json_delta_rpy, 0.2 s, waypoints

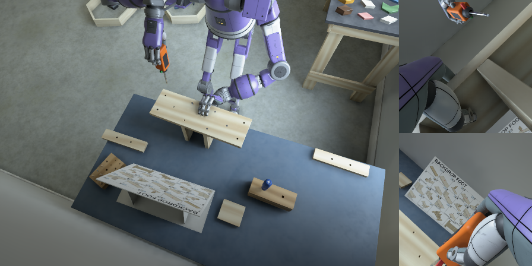R 493 -66 463, 5 -2 -100, 99 17 4, 33, tips 24 23 124, 15 72 125, 3 69 125, -12 65 120. L 523 85 171, 100 -1 3, 3 20 -98, 12, tips 16 -34 124, 21 -62 125, 5 -60 125, -13 -56 122. Base. Camera 1015 355 1194, -36 -22 -91, -37 93 -8

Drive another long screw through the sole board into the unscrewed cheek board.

{"right": {"position": {"x": -0.4, "y": 5.8, "z": -3.0}, "grip": 0.19, "thumb": {"thumb_x": -0.7, "thumb_y": 50.7, "thumb_z": -27.3}, "index": {"index_x": 5.5, "index_y": -34.0, "index_z": -12.9}, "middle": {"middle_x": 1.6, "middle_y": -16.2, "middle_z": -6.9}, "ring": {"ring_x": 0.5, "ring_y": -5.3, "ring_z": -1.9}}, "left": {"position": {"x": -0.2, "y": -0.1, "z": 1.3}, "rotation": {"roll": 0.2, "pitch": -0.2, "yaw": 0.0}, "grip": 0.00, "thumb": {"thumb_x": 2.7, "thumb_y": -48.8, "thumb_z": -31.9}, "index": {"index_x": -0.9, "index_y": 29.4, "index_z": -14.5}, "middle": {"middle_x": -0.7, "middle_y": 13.6, "middle_z": -6.8}, "ring": {"ring_x": 0.7, "ring_y": 5.4, "ring_z": -2.1}}}
